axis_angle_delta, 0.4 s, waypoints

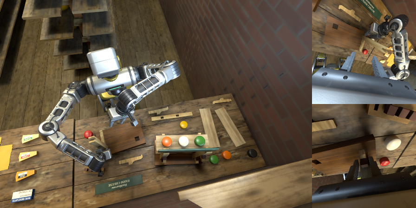R 436 -184 116, -43 1 -90, -3 -100 0, 31. L 378 -40 372, 6 -43 -90, 13 -89 44, 49. Base. Camera 673 37 1119, -40 18 -90, 35 94 4

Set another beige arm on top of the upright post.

right position: 3.8 -0.6 9.6; rotation: 0.23 -0.97 0.08 10.8
left position: 5.1 0.6 -10.3; rotation: 0.11 -0.41 -0.90 25.8; gripper: 5.1
